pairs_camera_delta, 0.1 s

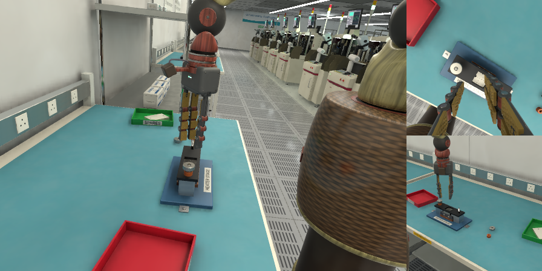R -26 2 668, -12 91 39, -53 -39 75, 42. Camera 1257, 11 -92 -38

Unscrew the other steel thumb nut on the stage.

position x=-2 y=+23 z=-35 rotation rx=-1.4 ry=+7.3 rz=+2.9
